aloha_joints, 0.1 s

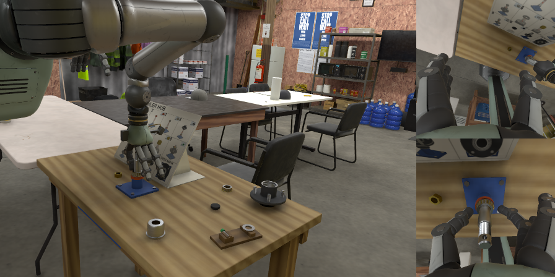R joints 99 19 -120 109 -62 0 -79, 448 -78 73, -1 -1 -100, -23 -97 1, 46, tips 0 -33 145, 23 94 136, 0 31 147, -23 91 138. L joints 139 31 -128 103 -72 37 -116, 521 207 356, 0 0 -100, 0 -100 0, 126, tips 0 76 145, 23 -74 147, 0 -74 147, -23 -74 147. Torso joints 657. Base. Camera -287 -749 459, 84 48 -27, 51 -86 6
[2.423, 0.539, -2.232, 1.804, -1.257, 0.649, -2.016, 1.00, 0.000, 0.076, 0.145, 0.023, -0.074, 0.147, 0.000, -0.074, 0.147, -0.023, -0.074, 0.147, 1.727, 0.324, -2.094, 1.897, -1.088, 0.002, -1.375, 0.36, 0.000, -0.033, 0.145, 0.023, 0.094, 0.136, 0.000, 0.031, 0.147, -0.023, 0.091, 0.138, 0.657, 0.000, 0.000, 0.000]

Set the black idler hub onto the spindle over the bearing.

[2.423, 0.540, -2.232, 1.804, -1.257, 0.649, -2.016, 1.00, 0.000, 0.076, 0.145, 0.023, -0.074, 0.147, 0.000, -0.074, 0.147, -0.023, -0.074, 0.147, 1.735, 0.329, -2.090, 1.904, -1.093, 0.008, -1.372, 0.39, 0.000, -0.035, 0.145, 0.023, 0.102, 0.130, 0.000, 0.033, 0.147, -0.023, 0.102, 0.130, 0.657, 0.000, 0.000, 0.000]
